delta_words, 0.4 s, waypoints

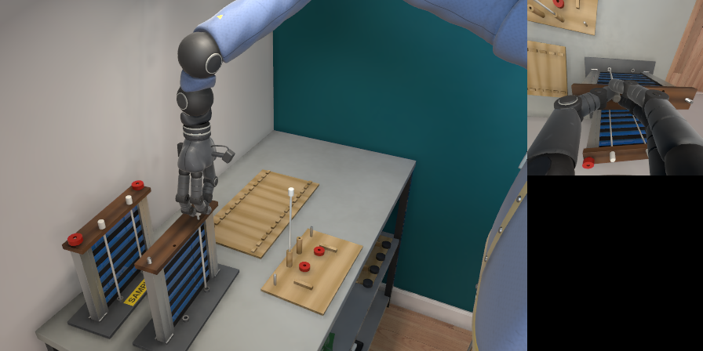R -160 620 887, -3 99 -10, -38 -10 -92, 0, tips 0 -11 175, 15 -1 173, -15 15 178. Base. Camera 907, -1 52 86, 100 2 0

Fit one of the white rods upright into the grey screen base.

R down 9t500520490i500490495m500471485 B500500500
